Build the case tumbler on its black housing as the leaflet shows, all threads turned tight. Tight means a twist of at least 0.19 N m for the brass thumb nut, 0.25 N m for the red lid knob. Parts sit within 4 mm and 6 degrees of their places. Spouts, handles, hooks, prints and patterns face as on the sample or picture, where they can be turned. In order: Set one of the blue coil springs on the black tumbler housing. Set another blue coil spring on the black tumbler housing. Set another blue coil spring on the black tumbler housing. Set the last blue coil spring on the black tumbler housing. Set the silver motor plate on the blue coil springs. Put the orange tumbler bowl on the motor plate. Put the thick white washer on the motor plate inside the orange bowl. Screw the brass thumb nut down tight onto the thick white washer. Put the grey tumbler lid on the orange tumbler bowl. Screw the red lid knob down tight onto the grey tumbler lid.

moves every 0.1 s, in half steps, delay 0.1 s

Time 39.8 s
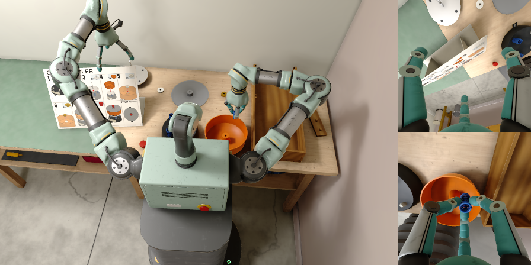C556 R534770457501600500586499449018t500484647i516509647m485508646e600707433 L404725499500600500600500495142t500582647i571459647m429459647e384684434

R355500460
R354502458
R359504459
R372510461
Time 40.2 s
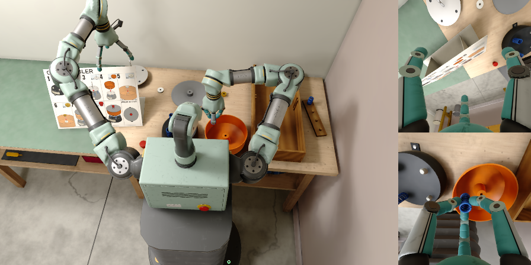C556 R509771450501600500586499449018t500484647i516509647m485508646e578706447 L403725499500600500600500495142t500582647i571459647m429459647e384684433

R387516466
R412522473
R435526480
R462524487t500509495i487493493m511493494
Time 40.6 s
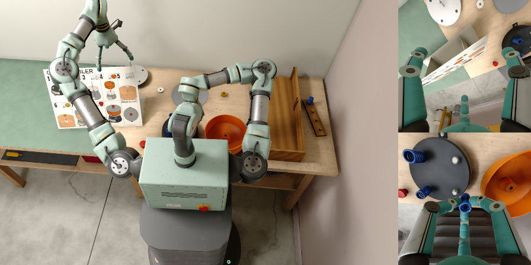C556 R487774444501600500586499449018t500484647i516509647m485508646e556708454 L403725499500600500600500495142t500582647i571459647m429459647e384684433

R479522491
R493514496
R499508496t500509496
R501502498
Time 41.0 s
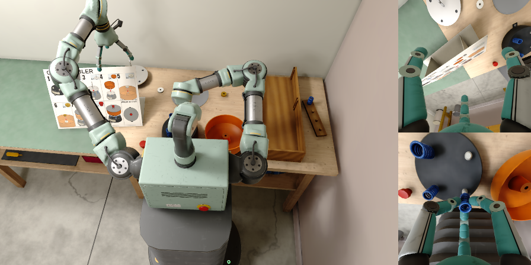C556 R482778443501600500586499449018t500484646i516509647m485508647e550711456 L403725499500600500600500495142t500582647i571459647m429459647e384684434

hold
hold
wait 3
R506498498
hold
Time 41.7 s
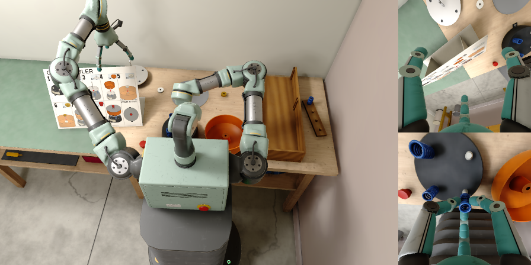C556 R482779443500600500586500449019t500484646i516509647m485508646e550712456 L403725499500600500600500495142t500582647i571459647m429459647e384684433

R506498498
Ri488492494m512494494
hold
hold
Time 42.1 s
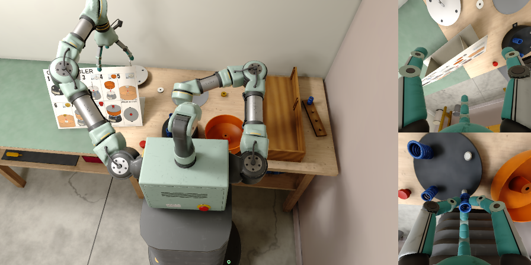C556 R482779443500600500586500449019t500484646i516509647m485508646e550712456 L403725499500600500600500495142t500582647i571459647m429459647e384684433

R501504498
R501510498
R501516498
R501518498
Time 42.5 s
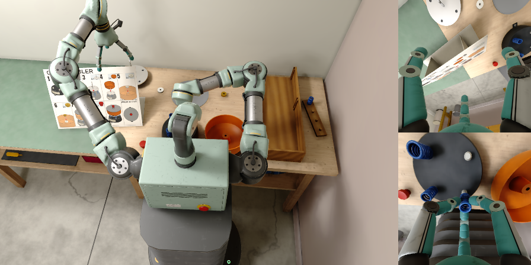C556 R482780443500600500586500449019t500484646i516509647m485508646e550712456 L403725499500600500600500495142t500582647i571459647m429459647e384684433

R501522498
R501526498
R501524498
R503518497
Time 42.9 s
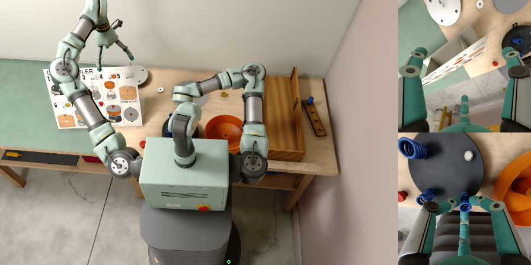C556 R482784443500600500586500449019t500484646i516509647m485508646e550715456 L403725499500600500600500495142t500582647i571459647m429459647e384684433

hold
hold
Rt500510496i486493493m512493494
Rt500512495i485492492m513492493
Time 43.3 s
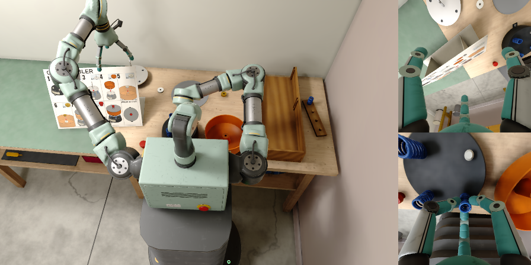C556 R482786443500600500586500449019t500484646i516509647m485508646e550717457 L403725499500600500600500495142t500582647i571459647m429459647e384684433

Rt500513494i483491491m515491492
Rt500510495i487493493m512493494
Rt500503499i496497498m504498498
R501500498500498500500t500499500i501500500m499501500
Rt500498500i502501500m498501500
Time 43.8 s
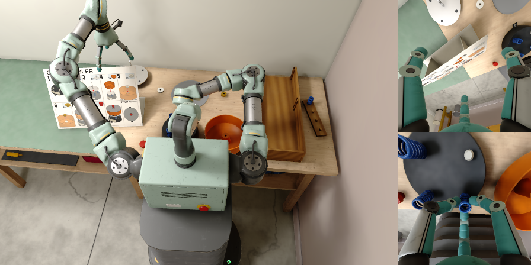C556 R482786443500600500586500449019t500483647i516509647m484508647e550717457 L403725499500600500600500495142t500582647i571459647m429459647e384684434

R501496498500496500500t500497500i503502500m497502500
R503484497500500500500t500496500i504502500m497502500
R508470500501502502500t500490500i507505500m493505500
R524456506501506502500t500492500i506504500
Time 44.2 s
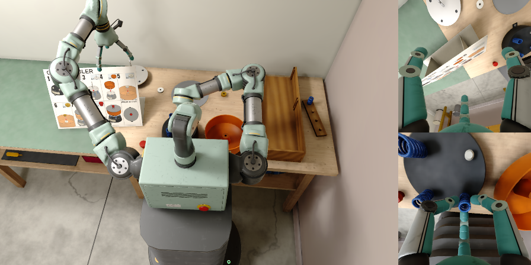C556 R482785443500600500587500450027t500479647i520511647m481510647e550716457 L403725499500600500600500495142t500582647i571459647m429459647e384684434

R547450514502506499500i504503500
R579454525502508499500
R604462535502510499500
R627474543502512499500
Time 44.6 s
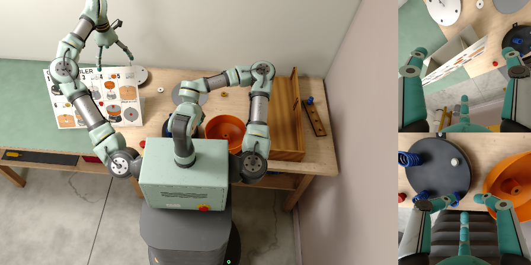C556 R491778446500600501585500447040t500472647i525514647m476514647e558711455 L403725499500600500600500495142t500582647i571459647m429459647e384684433

R641482548504512499500
R647488548504512499500
R650492550504514499500
R648494550504514499500
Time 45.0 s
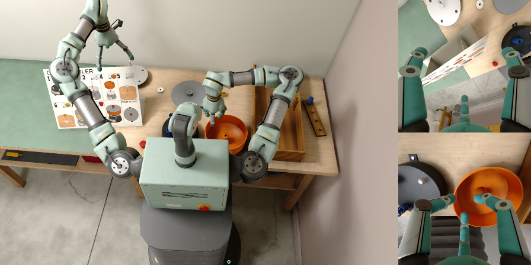C556 R515775455500600502580501441040t500472647i525514647m476514647e581708446 L404725499500600500600500495142t500582647i571459647m429459647e384684433

R648494550503514497500
R648494550503514497500
R650492550503514497500
R650494550504514499500
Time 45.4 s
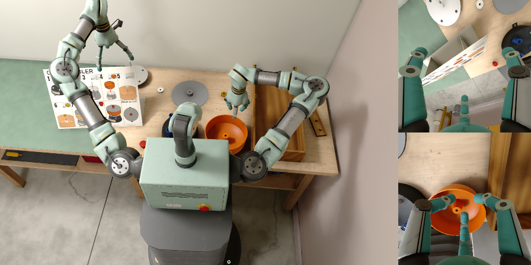C556 R541774464501600504575502434040t500472647i525514647m476514647e602709432 L403725499500600500600500495142t500582647i571459647m429459647e384685433

R648494550506512498500
R648494550505512497500
R646492551505512497500
R646492551503514497500
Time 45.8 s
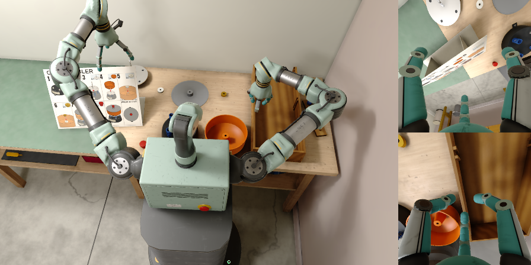C556 R567773473502600506570503428040t500472647i525514647m476514647e614710420 L404725499500600500600500495142t500582647i571459647m429459647e384685433

R646494551503514497500
R648494550503514497500
R648494550503514497500
R648494550505514497500
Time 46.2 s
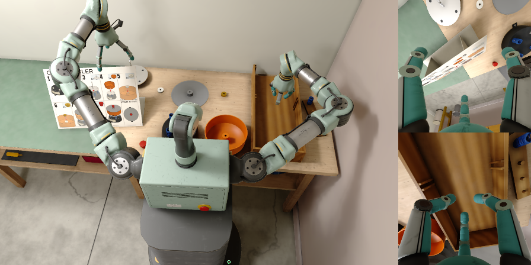C556 R593773483504600508563504423040t500472647i525514647m476514647e618712413 L404725499500600500600500495142t500582647i571459647m429459647e384685434

R646496551505512497500
R644506551505512497500
R639518550503512497500
R621538543503512497500
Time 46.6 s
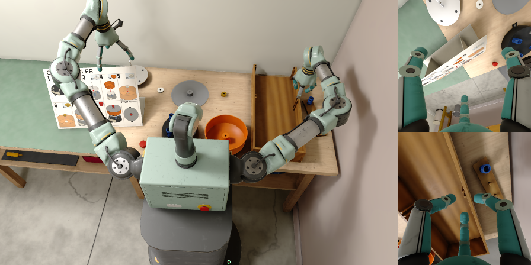C556 R619773492505599509557505418040t500472647i525514647m476514647e618713414 L404725499500600500600500495142t500582647i571459647m429459647e384685434

R596554535503510497500
R564564522
R537562513
R516548506501502498500
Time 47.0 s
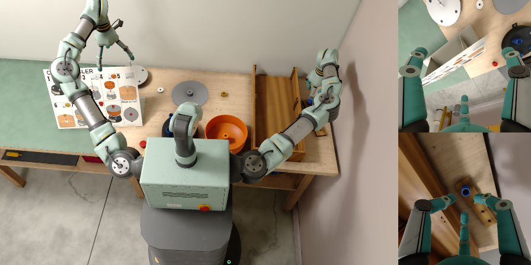C556 R636783498506599510553505415040t500472647i525514647m476514647e613720423 L404725499500600500600500495142t500582647i571459647m429459647e384685433

R502532501
R498518499
R497510497
hold
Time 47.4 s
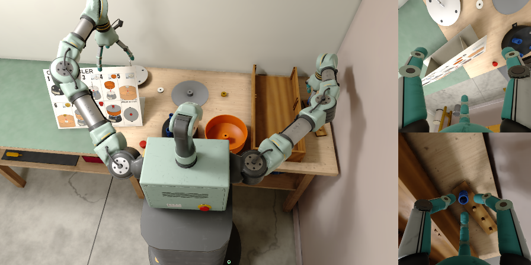C556 R638789499507599510552505415040t500472647i525514647m476514647e612724425 L404725499500600500600500495142t500582647i571459647m429459647e384684433

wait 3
R497496497
R495496497
R493494496
hold
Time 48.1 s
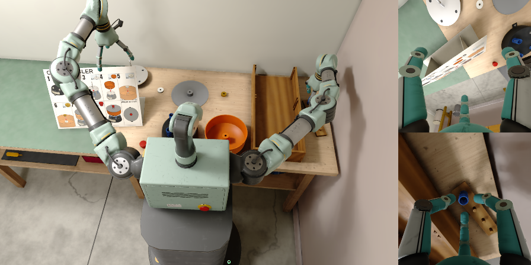C556 R638790499507599511552505415040t500472647i525514647m476514647e612724425 L404725499500600500600500495142t500582647i571459647m429459647e384684433

hold
hold
R497498497t500502500i499499500m501500500
R498508499t500503499i496498499m503498499
R496520499t500507498i491495497m509495497
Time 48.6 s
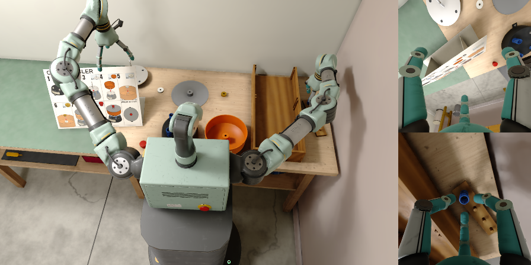C556 R637789499507599511552505415039t500473647i524514647m476514647e612724425 L404725499500600500600500495142t500582647i571459647m429459647e384684433

R496530499t500503499i497498499m503498499
R497534497t500499501i501501501m499501501
R497526497t500497501
R497518497
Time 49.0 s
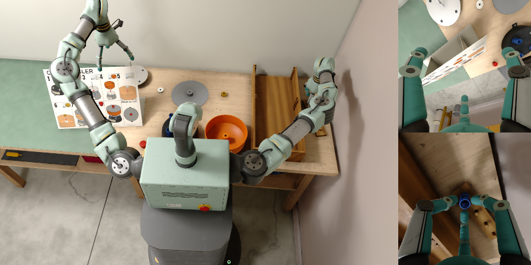C556 R637795499507599510552505415032t500476646i521512646m480512646e612727425 L404725499500600500600500495142t500582647i571459647m429459647e384685433

hold
hold
hold
R498496494499498498500t500504500i496497500m503498500
Rt500505500i495497500m504497500
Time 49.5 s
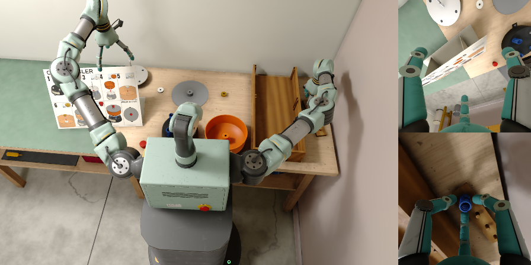C556 R637797499507599511552505415035t500474646i522513647m478513647e612728425 L404725499500600500600500495142t500582647i571459647m429459647e384684433

R499496496500496500500m504497500
Rt500505500i495497500m504497500
R497496497500496500500t500505500i495497500m505498500
Rt500505500i495497500m505498500
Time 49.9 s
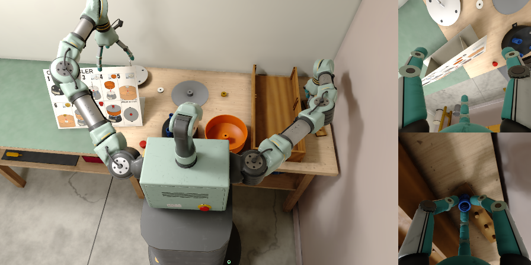C556 R637797499507599511554505416025t500479646i517510647m482510647e612728425 L404725499500600500600500495142t500582647i571459647m429459647e384684433

R497496497502496499500t500499500i499499499m505498500
R497496497t500503498i494496497m504498498
R497484497500502500500t500509496i488493493m510494494
R497470497500508500500t500513494i483491491m513492492
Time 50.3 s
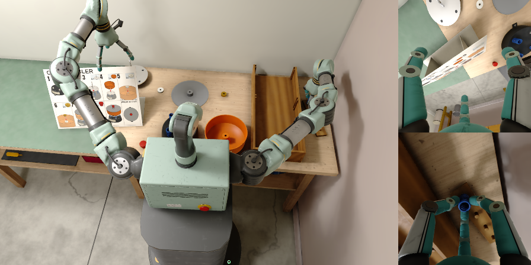C556 R637797499507599511555505417021t500480647i516509647m485509647e612728425 L404725499500600500600500495142t500582647i571459647m429459647e384685433

R498444499t500510496i487492493m511494494
R497424497
R495402495t500510496m512494494
R486388493t500511495i486491492m513493492
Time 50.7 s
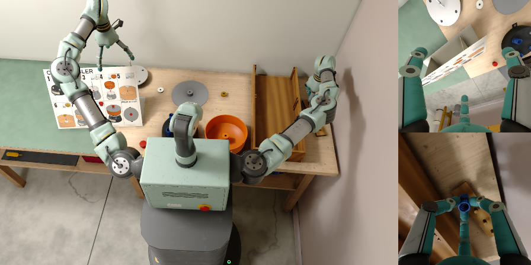C556 R637790499507599511552505415019t500482646i515509647m485508646e612724424 L404725499500600500600500495142t500582647i571459647m429459647e384684433

R455386487t500513494i484490491m515492491
R420396480i483489490m515491491
R387424470
R369454464
